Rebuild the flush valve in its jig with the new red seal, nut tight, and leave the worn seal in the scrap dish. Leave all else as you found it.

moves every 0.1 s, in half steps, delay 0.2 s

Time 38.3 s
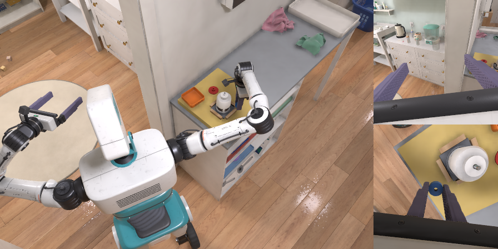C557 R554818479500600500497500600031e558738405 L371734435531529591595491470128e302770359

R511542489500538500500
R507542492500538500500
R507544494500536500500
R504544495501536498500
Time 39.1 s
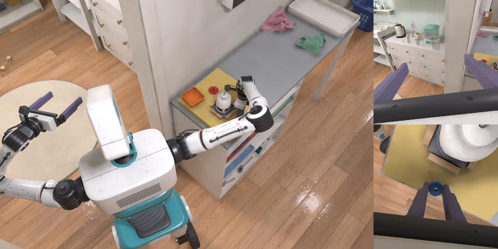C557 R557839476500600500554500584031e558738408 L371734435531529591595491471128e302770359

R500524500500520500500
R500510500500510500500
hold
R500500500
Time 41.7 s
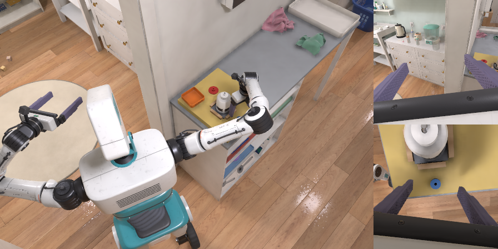C557 R555821478495599510590500544102e555730400 L371734435531529591595491471128e302770359

R484454515509536503500
R482454519509536503500
R478458524510536502500e495492490
R476460525510534502500e505508491
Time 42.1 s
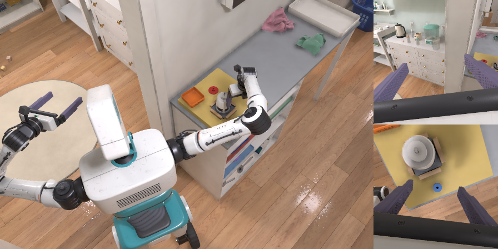C557 R551809482497598519599500514102e551724396 L371734435531529591595491471128e302770359

R473464526510534502500e505508498
R472470530509536499500e502502507
R468476533509536499500e498498516
R466484534509536499500e498498523
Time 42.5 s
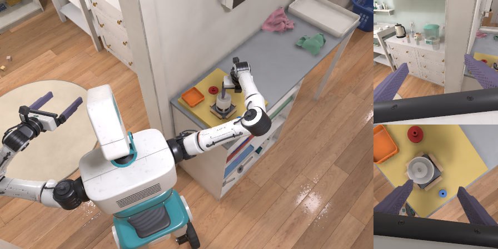C557 R546802487503597526600500491102e551725396 L371734435531529591595491471128e302770359

R466494534511536498500e498498529
R468506533510534497500e491490535
R478514524507528498500
R487520512506520500500
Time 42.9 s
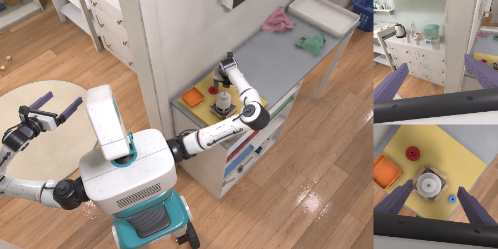C557 R538801495512594531593499464102e550723403 L371734435531529591595491471128e302770359

R497512503504510500500
R500504500
hold
hold
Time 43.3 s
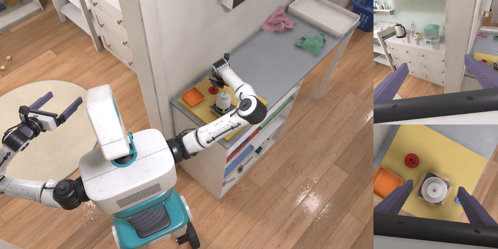C557 R537804496516594532590500456102e548722405 L371734435531529591595491471128e302770359

R500516500
R498536499
R499558497
R500570500
R500572500
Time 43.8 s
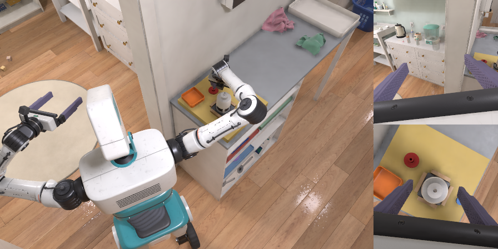C557 R537809496516593532590500456102e549723407 L371734435531529591595491471128e302770359

R500566500
R500548500
R501530498
R501512498
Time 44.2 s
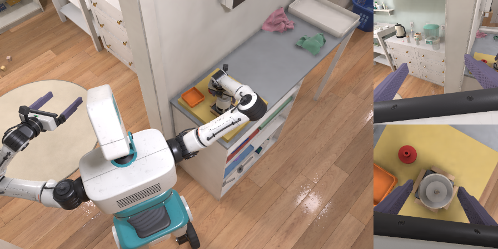C557 R537824496515594532590500456102e550726413 L371734435531529591595491471128e302770359

hold
hold
R499500502500500500460
R499500502500500500460
R500500500500500500460
